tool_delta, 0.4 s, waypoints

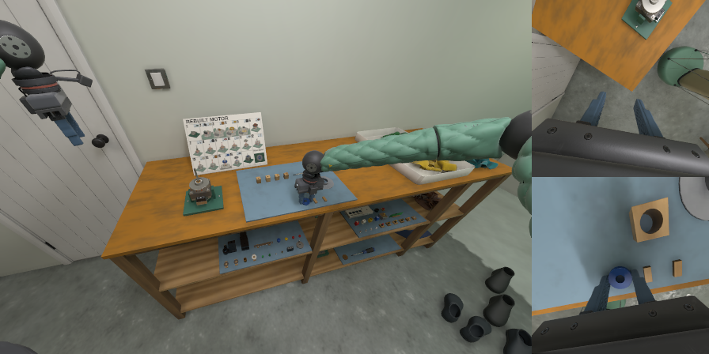R 183 587 561, 0 100 0, 97 0 24, 38. L -537 229 465, 0 100 0, 58 0 -81, 50. Camera 1462, 0 63 78, 100 0 0

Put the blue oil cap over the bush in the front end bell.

R501497487500500500492 L500500500
